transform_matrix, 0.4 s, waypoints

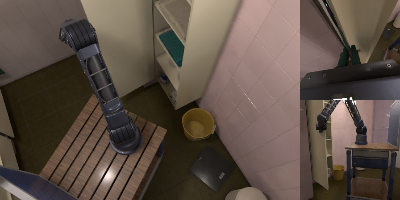R 591 343 1025, 49 -66 -57, -81 -59 -1, 10. Camera -103 -429 2316, 34 21 -92, 46 -89 -3
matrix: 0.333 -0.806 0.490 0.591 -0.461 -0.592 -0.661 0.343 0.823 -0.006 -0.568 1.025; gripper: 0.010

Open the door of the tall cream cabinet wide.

matrix: 0.342 -0.801 0.491 0.591 -0.453 -0.599 -0.660 0.344 0.823 0.003 -0.568 1.024; gripper: 0.028
